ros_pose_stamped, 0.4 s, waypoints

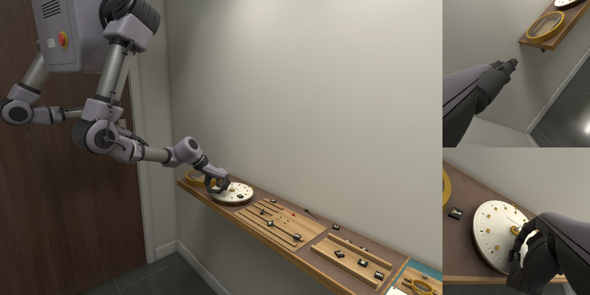R 274 -328 30, -1 -12 -99, 76 -64 7, 6, tips 15 31 108, 22 58 110, 5 45 63, -12 42 56, -28 40 51. L 241 239 108, 0 0 -100, -82 57 0, 29, tips 56 -104 75, 30 -143 96, 5 -153 102, -20 -145 97, -44 -123 85. Base. Camera -418 -856 466, 77 58 -28, 60 -80 0
right_pose: {position: {x: 0.2744, y: -0.3281, z: 0.0302}, orientation: {x: 0.906, y: 0.419, z: -0.028, w: 0.052}}
right_gripper: {position: 0.0063}
right_thumb: {thumb_x: 0.0153, thumb_y: 0.0305, thumb_z: 0.1079}
right_index: {index_x: 0.0219, index_y: 0.0584, index_z: 0.1096}
right_middle: {middle_x: 0.0050, middle_y: 0.0453, middle_z: 0.0631}
right_ring: {ring_x: -0.0117, ring_y: 0.0423, ring_z: 0.0557}
right_little: {little_x: -0.0277, little_y: 0.0401, little_z: 0.0512}
left_pose: {position: {x: 0.2410, y: 0.2387, z: 0.1080}, orientation: {x: -0.465, y: 0.885, z: -0.002, w: 0.002}}
left_gripper: {position: 0.0293}
left_thumb: {thumb_x: 0.0556, thumb_y: -0.1038, thumb_z: 0.0746}
left_index: {index_x: 0.0303, index_y: -0.1429, index_z: 0.0964}
left_middle: {middle_x: 0.0050, middle_y: -0.1534, middle_z: 0.1024}
left_ring: {ring_x: -0.0201, ring_y: -0.1447, ring_z: 0.0972}
left_little: {little_x: -0.0444, little_y: -0.1225, little_z: 0.0851}
base: {forward: 0.0000, left: 0.0000, turn_left: 0.000}

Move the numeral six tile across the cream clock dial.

right_pose: {position: {x: 0.2742, y: -0.3283, z: 0.0237}, orientation: {x: 0.906, y: 0.419, z: -0.028, w: 0.052}}
right_gripper: {position: 0.0000}
right_thumb: {thumb_x: 0.0164, thumb_y: 0.0380, thumb_z: 0.1048}
right_index: {index_x: 0.0209, index_y: 0.0517, index_z: 0.1062}
right_middle: {middle_x: 0.0050, middle_y: 0.0445, middle_z: 0.0637}
right_ring: {ring_x: -0.0116, ring_y: 0.0424, ring_z: 0.0557}
right_little: {little_x: -0.0275, little_y: 0.0402, little_z: 0.0511}
left_pose: {position: {x: 0.2411, y: 0.2389, z: 0.1080}, orientation: {x: -0.465, y: 0.885, z: -0.002, w: 0.002}}
left_gripper: {position: 0.0288}
left_thumb: {thumb_x: 0.0554, thumb_y: -0.1039, thumb_z: 0.0746}
left_index: {index_x: 0.0300, index_y: -0.1428, index_z: 0.0966}
left_middle: {middle_x: 0.0050, middle_y: -0.1529, middle_z: 0.1029}
left_ring: {ring_x: -0.0201, ring_y: -0.1446, ring_z: 0.0973}
left_little: {little_x: -0.0442, little_y: -0.1228, little_z: 0.0853}
